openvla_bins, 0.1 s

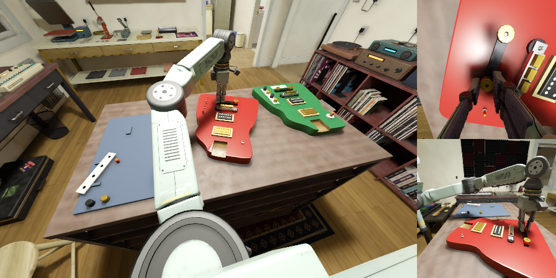R 58 -214 718, 0 67 74, 14 74 -66, 22. Base. Head -14 48. Camera 465, 0 -67 -74

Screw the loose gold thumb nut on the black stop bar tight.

128 128 128 128 155 157 0 128 128 128 128 128
